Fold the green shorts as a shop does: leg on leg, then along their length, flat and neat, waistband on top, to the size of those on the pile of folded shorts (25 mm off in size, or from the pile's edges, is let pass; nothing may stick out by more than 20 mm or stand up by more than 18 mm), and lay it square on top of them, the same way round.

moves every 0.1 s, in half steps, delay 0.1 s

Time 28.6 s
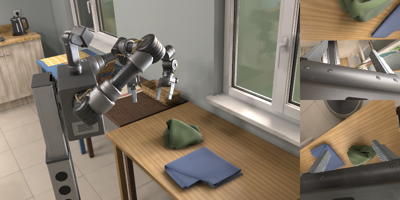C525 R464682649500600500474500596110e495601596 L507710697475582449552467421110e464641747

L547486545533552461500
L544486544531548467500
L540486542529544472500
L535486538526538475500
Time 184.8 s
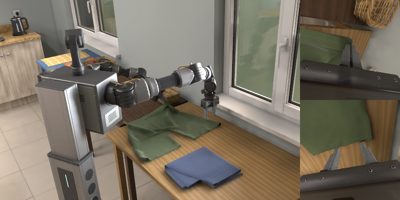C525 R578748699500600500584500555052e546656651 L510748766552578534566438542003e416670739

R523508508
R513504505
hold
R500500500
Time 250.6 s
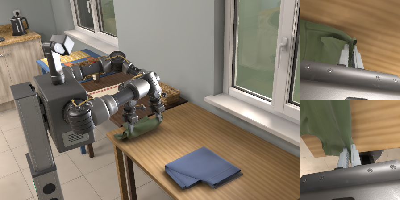C525 R454744673494599509554511417008e487648619 L497744700510598514555507417009e441649713

R499430496495498496500 L501428496491500495500
R501428496495500496500 L503426497491500495500
R504428495 L504428495491500495500
R505428493496500499500e488444487 L505428493491500495500
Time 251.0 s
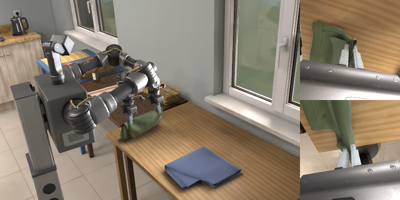C525 R454730672496600507554508416008e485637618 L498730699513599509555500416009e437640718

R505428491494500498500e487442484 L505428493491500495500
R504428489e484444486 L505428491491500495500
R506426489496500499500 L505426491489500494500
R507430488494500498500 L503430491491500495500e481458506
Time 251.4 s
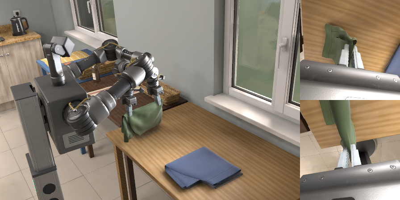C525 R456716670498600504554505416008e483626614 L499716697517598503555493416009e433633720

R509430488 L505430491491500495500e479458505
R507432488496500499500 L506430489491500495500
R507438488497500497500 L506436489491500495500
R506446489e480452486 L506444489493500495500
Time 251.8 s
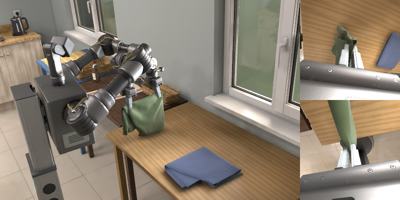C525 R457703668499600502555502416008e480617611 L500703696521598497554486417009e429626721

R505458491496500499500e479456488 L505456491495500496500
R505470493e481464489 L504468495494500498500
R501486496
L503494499498500499500
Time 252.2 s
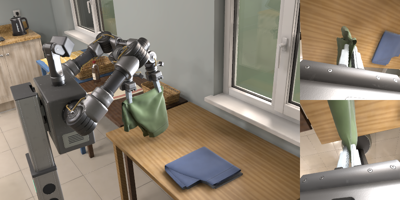C525 R458697667500600500555500416008e477610609 L500696694522597494554483418009e428623721

R500498500
hold
hold
hold
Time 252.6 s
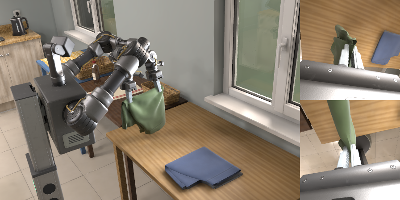C525 R458696667500600500555500416008e477610609 L501696694522597494554483418009e428623721

hold
hold
hold
hold
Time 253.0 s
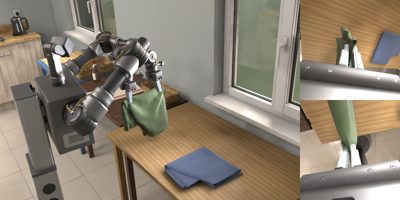C525 R458696667500600500555500416008e477610609 L501696694522597494554483418009e428623721

hold
hold
hold
hold
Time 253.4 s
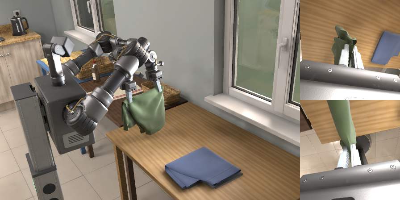C525 R458696667500600500555500416008e477610609 L501696694522597494554483418009e428623721

hold
hold
hold
hold
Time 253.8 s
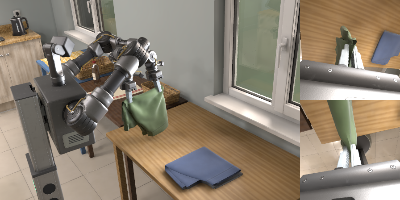C525 R458696667500600500555500416008e477610609 L501696694522597494554483418009e428623721

hold
hold
hold
hold
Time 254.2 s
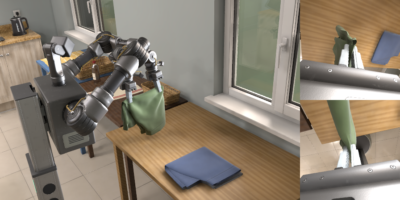C525 R458696667500600500555500416008e477610609 L501696694522597494554483418009e428623721

hold
hold
hold
hold
